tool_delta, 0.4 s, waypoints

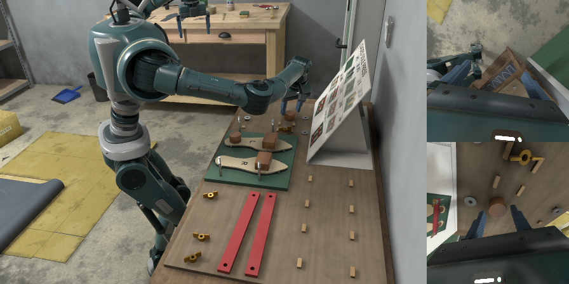R 245 677 1284, -9 96 27, -95 0 -30, 54. L -117 443 1622, -1 100 0, 97 1 22, 110. Base. Camera 730, -4 53 85, 100 8 0

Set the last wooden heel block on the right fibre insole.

R504500513500500500500 L500500500 B500500500
